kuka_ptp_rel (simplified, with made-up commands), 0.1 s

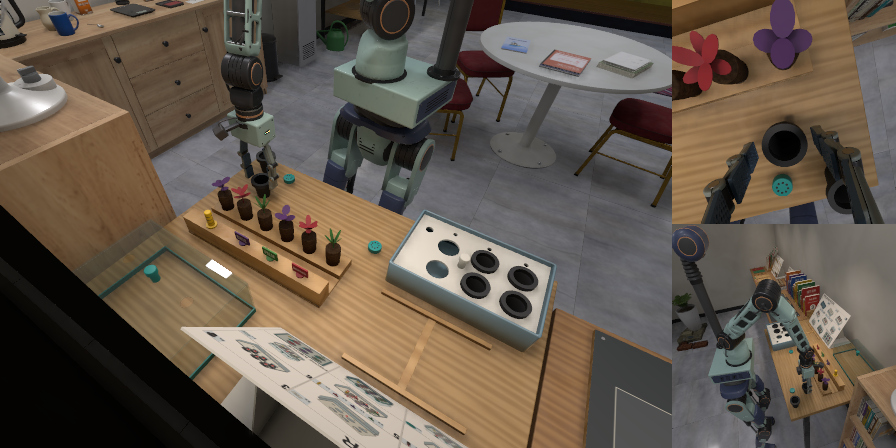R joints 34 41 19 126 -41 19 13, 392 -108 67, 0 0 -100, 14 -99 0, 74. Torso joints 443. Camera 812 505 644, -53 -43 -73, -65 76 3

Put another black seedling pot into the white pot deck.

PTP_REL {A1 0.03, A2 -0.04, A3 0.02, A4 0.06, A5 0.01, A6 -0.03, A7 -0.03}
GRIP(42.7)
